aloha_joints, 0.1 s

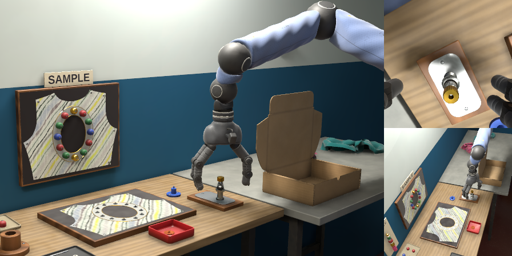R joints 114 16 -110 102 -73 20 130, 726 36 71, 0 -1 -100, 70 71 -1, 120, tips 0 -74 176, 15 69 178, -15 67 178. Torso joints 495. Camera 10 1419 526, 50 -84 -19, -86 -51 2
[1.994, 0.277, -1.920, 1.783, -1.273, 0.348, 2.265, 0.79, 0.000, -0.074, 0.176, 0.015, 0.069, 0.178, -0.015, 0.067, 0.178, 0.495]

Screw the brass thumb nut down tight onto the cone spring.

[2.027, 0.268, -1.959, 1.787, -1.232, 0.370, 1.856, 0.67, 0.000, -0.067, 0.177, 0.015, 0.057, 0.178, -0.015, 0.054, 0.178, 0.494]
